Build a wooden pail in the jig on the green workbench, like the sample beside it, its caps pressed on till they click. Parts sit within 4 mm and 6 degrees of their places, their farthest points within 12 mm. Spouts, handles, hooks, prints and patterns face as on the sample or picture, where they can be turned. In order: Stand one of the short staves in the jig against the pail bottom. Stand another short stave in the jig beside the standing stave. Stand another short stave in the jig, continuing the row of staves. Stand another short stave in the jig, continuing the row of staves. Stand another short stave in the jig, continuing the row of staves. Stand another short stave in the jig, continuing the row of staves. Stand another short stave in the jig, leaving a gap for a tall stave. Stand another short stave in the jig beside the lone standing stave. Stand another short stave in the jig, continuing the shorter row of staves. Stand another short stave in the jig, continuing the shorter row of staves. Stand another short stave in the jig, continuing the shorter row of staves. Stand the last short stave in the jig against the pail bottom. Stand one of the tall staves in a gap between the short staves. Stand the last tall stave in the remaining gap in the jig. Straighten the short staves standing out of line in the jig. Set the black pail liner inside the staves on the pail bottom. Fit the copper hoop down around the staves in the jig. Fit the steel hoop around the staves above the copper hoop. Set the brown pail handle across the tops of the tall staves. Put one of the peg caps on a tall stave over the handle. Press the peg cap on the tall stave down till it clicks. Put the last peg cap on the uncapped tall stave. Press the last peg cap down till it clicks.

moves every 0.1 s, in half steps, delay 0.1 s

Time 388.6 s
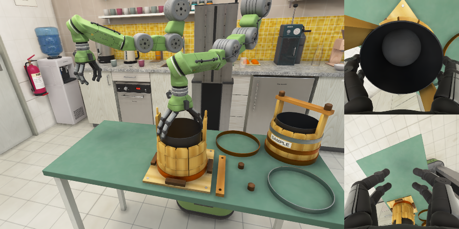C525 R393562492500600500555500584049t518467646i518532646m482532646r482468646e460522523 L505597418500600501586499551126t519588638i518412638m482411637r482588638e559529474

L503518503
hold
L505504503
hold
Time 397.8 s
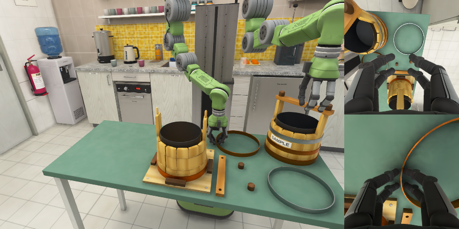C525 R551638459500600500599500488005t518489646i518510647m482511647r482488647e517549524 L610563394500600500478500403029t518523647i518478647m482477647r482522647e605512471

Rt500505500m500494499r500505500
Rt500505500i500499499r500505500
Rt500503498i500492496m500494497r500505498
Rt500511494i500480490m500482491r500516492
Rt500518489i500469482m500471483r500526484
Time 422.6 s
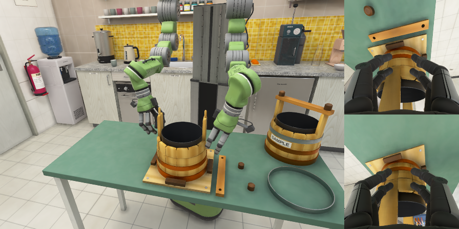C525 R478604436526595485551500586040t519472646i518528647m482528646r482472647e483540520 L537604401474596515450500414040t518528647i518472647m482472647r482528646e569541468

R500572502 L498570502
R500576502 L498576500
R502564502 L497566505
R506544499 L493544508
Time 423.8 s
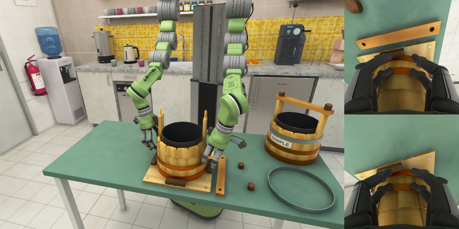C525 R479624435527595484552499586040t519472646i518528647m482529646r482471646e482544516 L534622403479597513451501413040t518528647i518472647m482472647r482528646e567546468

hold
R513494495 L485496514
R513494495 L485498514r500501501
Rr500502501
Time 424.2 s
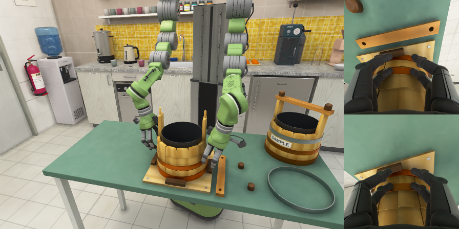C525 R478624435527595485552499585040t519472646i518528647m482529647r482471646e482544517 L534621403479597512451501413040t518528647i518472647m482472647r482528646e567546468

R517498494m500498500 L488500513m500501499
R519502494 L490504512
R519508494497496497500 L490508512
R519514494r500502502 L490512512502504502500
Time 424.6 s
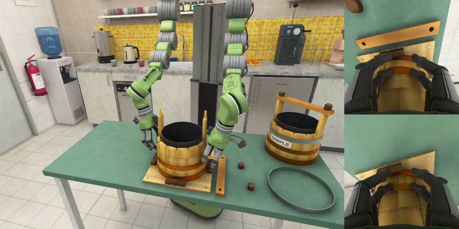C525 R478624435527595484552499585040t519472646i518528647m482529647r482472646e482544516 L534621402479597512451500413040t518528647i518472647m482472646r482528647e567546468

R520518496499496496500 L488516513
R518520496m500497499 L488518511502506500500
Rm500497500
Rr500504501
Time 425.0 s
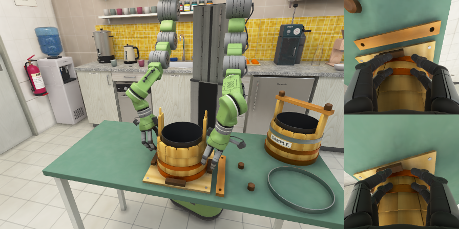C525 R479625434529594483551499586040t519472646i518528647m482530646r482471647e481544515 L534623403479597511451500413040t518528647i518472647m482472646r482529646e567546468

R520506496503498503500m500495501r500503500 L492510510505504505500m500500501
R520498498504498507500r500503500 L494510510506504509500r500499501
R518496498502498508500 L496508509506504509500r500499501
R514496499m500495502 L500506508
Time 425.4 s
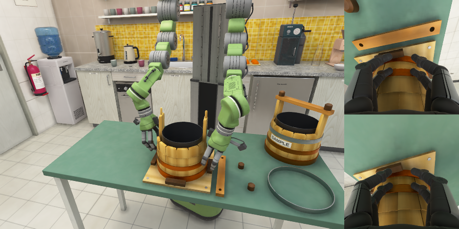C525 R479625435527595485551499586040t519472646i518528647m482529646r482470647e482544515 L534623402476596513451499413040t518528647i518472647m482471647r482528646e567547467

R505498503m500495501r500505499 L508504507
R495496507 L513500501r500499501
R493484508500498502500r500506499 L514486497
R495466507m500499500 L509466496r500499500
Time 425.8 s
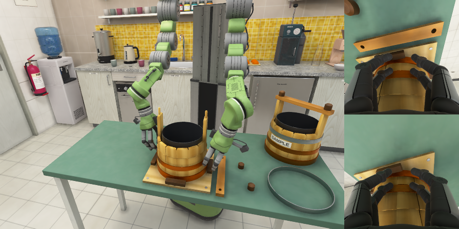C525 R478624435526595485551499586040t519472646i518528647m482525647r482473647e482544517 L535624402474596515450500413040t518528647i518472647m482472647r482528647e568546467

R497434505m500503500r500499500 L508434500r500500499
R495410507 L505410503
R497412505r500497500 L500412502
R499436504 L499434504
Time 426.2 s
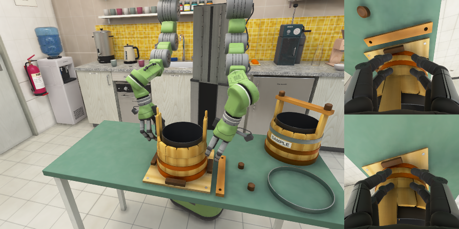C525 R478610436525596485550500586040t519472646i518528647m482527647r482474647e483542519 L537610401474596514450499413040t518528647i518472647m482472647r482528647e569544468

R498466502 L498464502
hold
hold
R500498502
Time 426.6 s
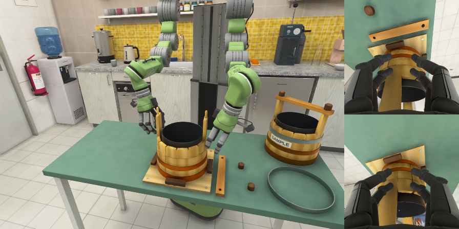C525 R477604436525596485550500586040t519472646i518528647m482528647r482472647e483540520 L537603401475596515450500414040t518528647i518472647m482472647r482528647e569541468

hold
hold
R494476510 L506484501
R489454517500502500500 L511472495
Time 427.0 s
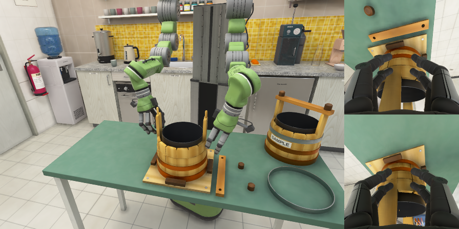C525 R477603436525596486550500586040t519472646i518528647m482528647r482472647e483540520 L537603401475596515450500414040t518528647i518472647m482472647r482528647e569541468

R500436529502506502500 L513468495
R521426540505510505500 L510472498
R540408542508514507500 L506482501
R549396536510518506500
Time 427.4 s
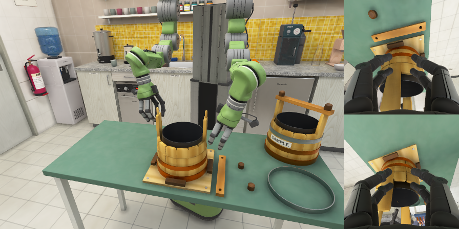C525 R479589442522596486555500583040t519472646i518528647m482528647r482472647e485538524 L539597400475596515450500414040t518528647i518472647m482472647r482528647e570539467

R549392508512518508500 L500498502
R545398480512518508500
R534418470510514506500
R523444474505510503500
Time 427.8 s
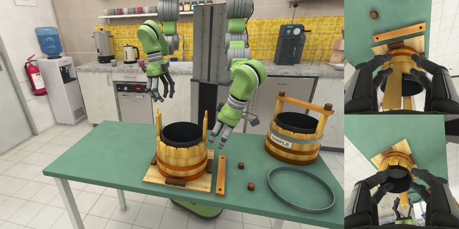C525 R489568442515598490566498575040t519472646i518528647m482528647r482472647e489527524 L539597400475596515450500414040t518528647i518472647m482472647r482528647e570539467

R512470489
R504488501500502500500
hold
hold
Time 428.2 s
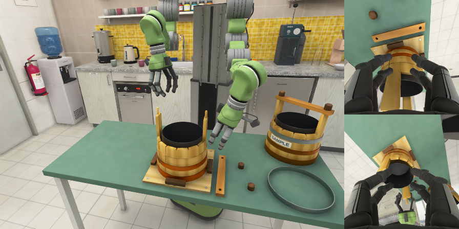C525 R491563439514599491568497573040t519472646i518528647m482528647r482472647e491521519 L539597400475596515450500414040t518528647i518472647m482472647r482528647e570539467

hold
hold
R498500498 L500500500
R498502498 L500500500
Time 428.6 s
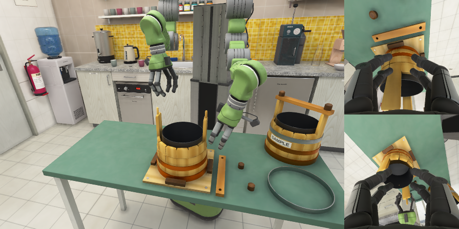C525 R491563439514599491568497573040t519472646i518528647m482528647r482472647e491521519 L539597400475596515450500414040t518528647i518472647m482472647r482528647e570539467

hold
hold
hold
B501504504
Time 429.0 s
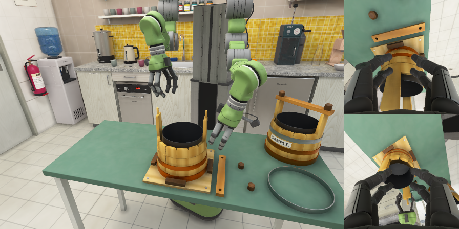C525 R491563439514599491568497573040t519472646i518528647m482528647r482472647e491521519 L539598399475596515450500414040t518528647i518472647m482472647r482528647e570539466

L498498502 B504513514
B508525527
B511537539
B513546549
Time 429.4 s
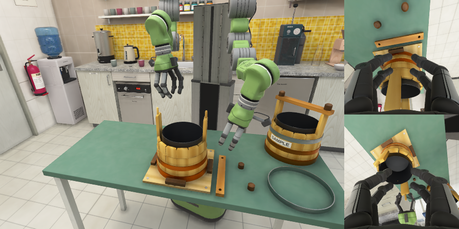C525 R500563432515598491564497577040t519472646i518528647m482528647r482472647e495521513 L550597395475596513454500411040t518528647i518472647m482472647r482528647e576539463

B514551555
B514554558
B514553557
B513549552
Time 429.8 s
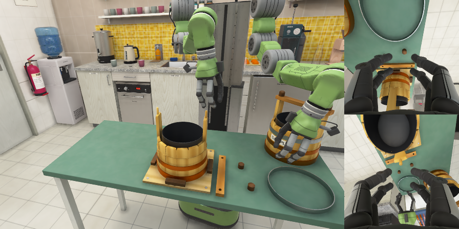C525 R538563407515599495551497586040t519472646i518528647m482528647r482472647e517521489 L593598379472596509469500405040t518528647i518472647m482472647r482528647e605539453

B512542546
B509532536
B506521524
B503510511
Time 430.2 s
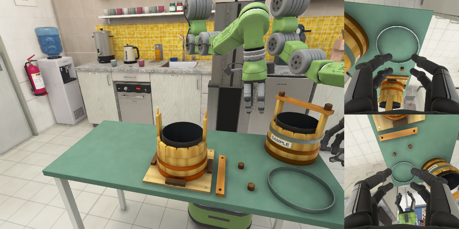C525 R568563395515599496540497592040t519472646i518528647m482528647r482472647e538521472 L627598374471595506481500402040t518528647i518472647m482472647r482528647e630539448

hold
hold
hold
hold
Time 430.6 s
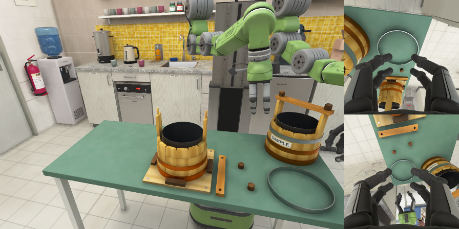C525 R568563394516599496539497592040t519472646i518528647m482528647r482472647e542521470 L628597374471596505482500402040t518528647i518472647m482472647r482528647e634539447

hold
hold
L502500502
hold
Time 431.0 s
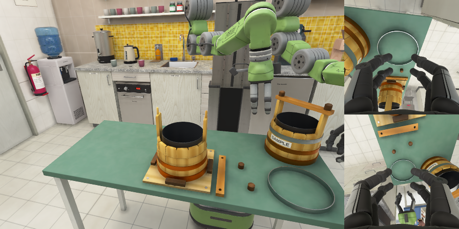C525 R570563394516599496539497592040t519472646i518528647m482528647r482472647e542521469 L629598373471596505482500402040t518528647i518472647m482472647r482528647e634539447

hold
R502520508500502502500 L499502494497504497500
R511548512501506504500 L505514478496510493500
R522586516501510506500 L514530460494518489500
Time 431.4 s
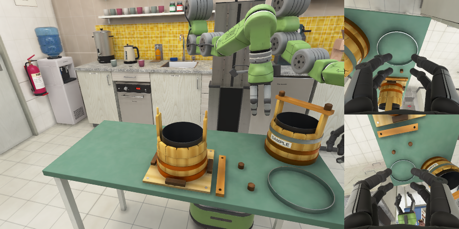C525 R570566395515599497540497592040t519472646i518528647m482528647r482472647e542522470 L629598372473596505480499402040t518528647i518472647m482472647r482528647e634539446

R528612516501512506500 L518542451491524486500
R531630520504512507500 L519552457490528484500
R529632522502514508500 L518556469490530482500
R530632524500514508500 L519558492491532479500
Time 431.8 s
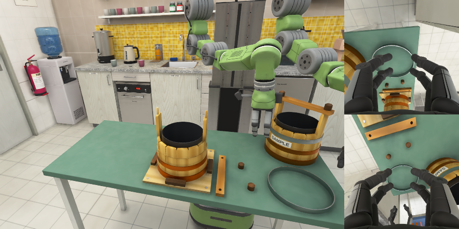C525 R576590398509600498548497588040t519472646i518528647m482528647r482472647e545532472 L633608363483598504463498407040t518528647i518472647m482472647r482528647e634537438

R528632525500514508500 L519562512491534479500
R526628523499512506500 L515568519492526483500
R522622518499510506500 L510572516495516489500
R512598510 L504560507499508494500
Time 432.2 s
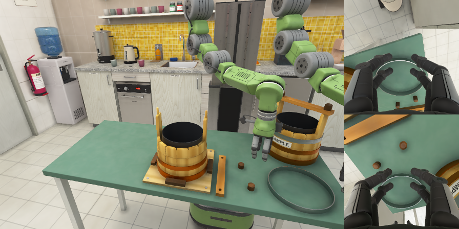C525 R582618402503600498556499583040t519472646i518528647m482528647r482472647e549541474 L637622364496600502444499417040t518528647i518472647m482472647r482528647e632541438

R505568503 L500542502
R500534500 L498520500
R498510502
hold
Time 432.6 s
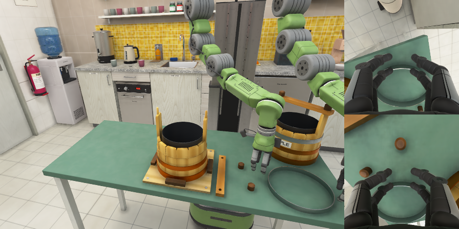C525 R583631402502600498557500582040t519472646i518528647m482528647r482472647e551544471 L638631364498600502443500418040t518528647i518472647m482472647r482528647e632542436

hold
hold
hold
L500500502
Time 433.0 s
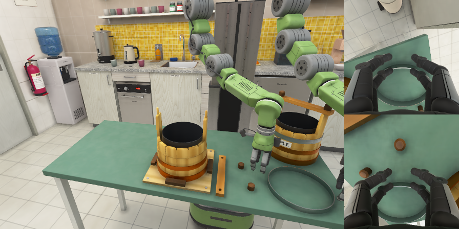C525 R583630403502600498557500582040t519472646i518528647m482528647r482472647e551545472 L637630365498600502443500418040t518528647i518472647m482472647r482528647e632542436

hold
hold
hold
R501512496 L497510497
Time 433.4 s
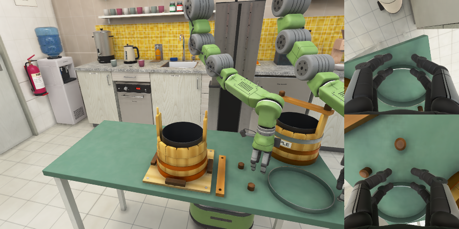C525 R583631403502600498557500582040t519472646i518528647m482528647r482472647e551544471 L638631364498600502443500418040t518528647i518472647m482472647r482528647e632542436

R503526487 L496526491
R505534487502502500500 L494532493
R505530493 L494530499498500500500
R507518496 L491518506
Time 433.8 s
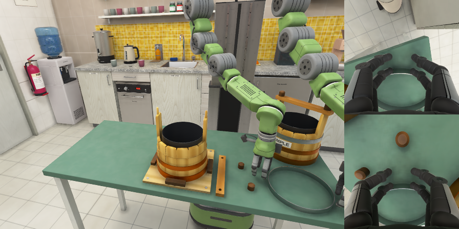C525 R584636400502600499558499582040t519472646i518528647m482528647r482472647e553543467 L637636363497600502443500418040t518528647i518472647m482472647r482528647e632541432

R509504496 L488504513
R510496498 L488496513
R506496499m500500499 L490496510
hold
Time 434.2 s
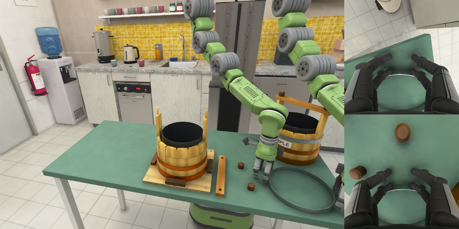C525 R585638399502600499558499582039t519472646i518528647m482527647r482472647e555542464 L636638364498600501442499418040t518528647i518472647m482472647r482528647e632542434

R505494497498500498500m500501499 L492496508m500500499
R505480497m500501500 L493484508
R505464497497500497500 L494468510503498503500m500501499
R505440497494500493500 L493446508505498505500
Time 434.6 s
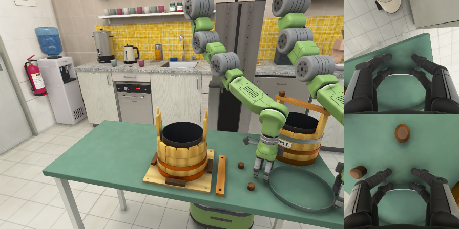C525 R585637399502600499558500582040t519472646i518528647m482528646r482471647e555542464 L635636364498600501442499418040t518528647i518472647m482471647r482528647e631543435

R502424498494500491500m500501500 L490430508506500507500m500502499
R486410491494498491500 L479418505506498507500
R468404485494498493500 L461412500506496507500
R447398475494496493500 L439404493506494507500m500503499
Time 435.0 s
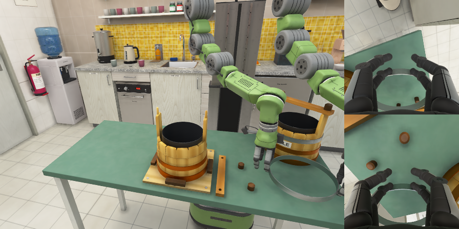C525 R583622399506600496557500582040t519472646i518528647m482528646r482472647e550542470 L634622363494600503443499418040t518528647i518472647m482471646r482528647e631541437

R428394471494494491500 L424398490506494507500
R414394474494492491500r500501499 L411400497508492507500
R406398482494492493500 L403404505506490507500m500503500r500499500
R403400487497492495500 L398406510506490509500e466460493
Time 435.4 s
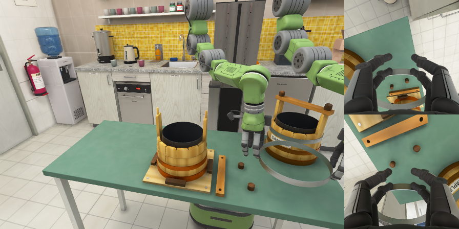C525 R567603394511599494553500585040t519472646i518528647m482528646r482472647e542539473 L619602361490599505447500415040t518528647i518472647m482471646r482529647e627535435

R402402491497492495500m500501501 L399408514506490509500
R400404493494492493500 L395408517506490507500
R397410496494492493500r500502500 L392412522506490507500
R392418503496490493500 L388420531504490509500
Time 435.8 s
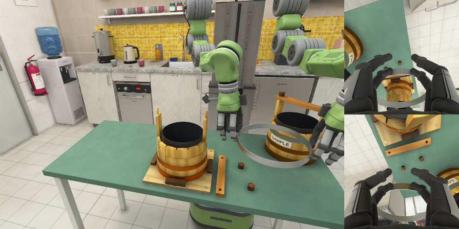C525 R545584392515599492548500588040t519472646i518528647m482529647r482472646e534534474 L599584363486599507452499412040t518528647i518472647m482472647r482529647e620528435

R390426512496490493500 L384430540504490509500m500503500
R387438525496490493500 L381440553506488509500r500498500
R385450538496490493500m500499500 L379450566506488509500
R388464547496490493500 L380466578504488509500m500503499
